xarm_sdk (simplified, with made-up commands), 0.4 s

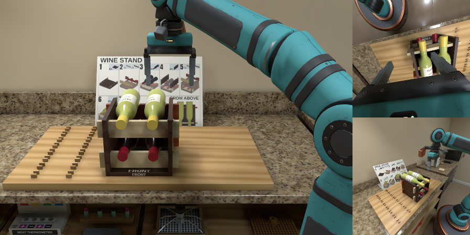R 449 187 1200, 0 0 -100, 19 98 0, 100. Camera -464 342 1450, 92 -17 -36, -19 -98 0
arm.set_servo_cartesian([449.1, 186.6, 1199.6, 179.8, -0.3, 169.3])
arm.set_gripper_position(773)

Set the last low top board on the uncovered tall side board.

finish()
